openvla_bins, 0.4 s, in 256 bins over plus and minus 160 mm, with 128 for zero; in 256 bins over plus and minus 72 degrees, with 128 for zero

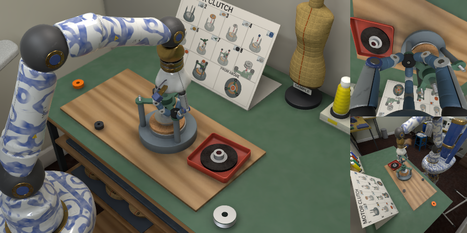R 1 -15 1413, 6 75 66, -57 -52 64, 23, tips 0 -19 146, 17 9 146, -17 11 146. Base. Camera 1872, -5 -75 -66

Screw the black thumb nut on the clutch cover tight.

129 128 128 132 182 175 15 128 128 128 128 128 128 128 128 128 128 128 128
